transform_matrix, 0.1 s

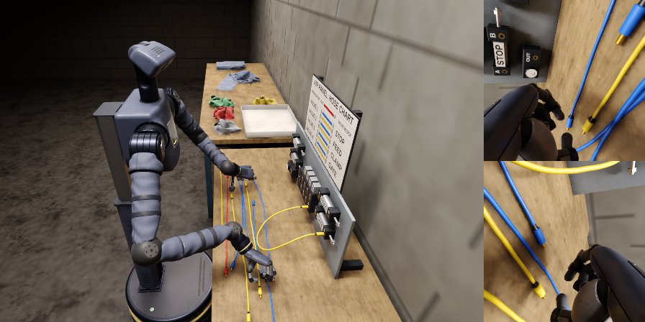R 454 -453 49, -2 -64 -77, 100 -3 0, 10, tips 18 29 107, 17 65 108, 7 44 74, -10 40 66, -21 39 60. L 451 191 51, 0 64 -77, -100 0 0, 10, tips 18 -29 106, 17 -65 108, 6 -43 74, -10 -40 66, -21 -39 59. Base. Camera 320 -1067 989, 7 84 -54, 100 -7 1
right matrix: 0.026 1.000 -0.016 0.454 0.765 -0.030 -0.643 -0.453 -0.643 0.005 -0.766 0.049; gripper: 0.010; thumb: 0.018 0.029 0.107; index: 0.017 0.065 0.108; middle: 0.007 0.044 0.074; ring: -0.010 0.040 0.066; little: -0.021 0.039 0.060
left matrix: 0.001 -1.000 0.002 0.451 -0.767 0.000 0.642 0.191 -0.642 -0.002 -0.767 0.051; gripper: 0.010; thumb: 0.018 -0.029 0.106; index: 0.017 -0.065 0.108; middle: 0.006 -0.043 0.074; ring: -0.010 -0.040 0.066; little: -0.021 -0.039 0.059
base: 0.000 0.000 0.000

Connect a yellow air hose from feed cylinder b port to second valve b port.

right matrix: 0.026 1.000 -0.016 0.451 0.747 -0.030 -0.665 -0.458 -0.665 0.005 -0.747 0.022; gripper: 0.011
left matrix: -0.002 -1.000 0.005 0.454 -0.744 0.004 0.668 0.197 -0.669 -0.002 -0.744 0.023; gripper: 0.005; thumb: 0.018 -0.032 0.106; index: 0.018 -0.062 0.107; middle: 0.006 -0.043 0.075
